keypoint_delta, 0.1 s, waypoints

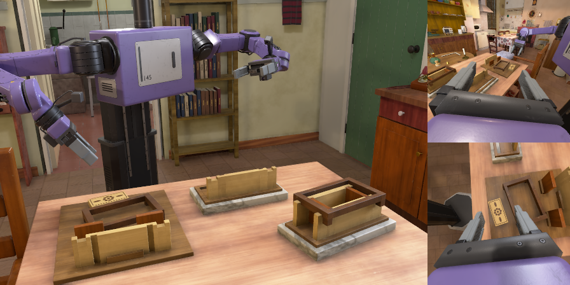R -333 350 958, 59 80 13, 33 -9 -94, 66. L 114 199 1307, -59 7 -81, -79 17 59, 94. Base. Camera 1311, -1 32 95, 100 3 0

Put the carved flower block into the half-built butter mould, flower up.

R511539489481499519497508525 L503500502501499501500500501 B500500499
